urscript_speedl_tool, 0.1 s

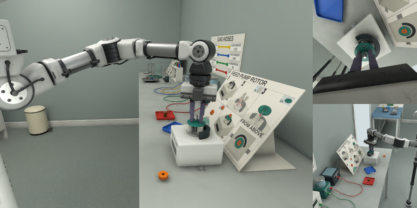R 139 241 578, -1 100 1, 95 1 -30, 19. Camera 382, 0 31 95, 100 -1 0

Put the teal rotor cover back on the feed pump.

speedl(in_tool([-0.002, 0.000, -0.005, 0.00, 0.00, 0.00]), a=5)
rq_move(171)
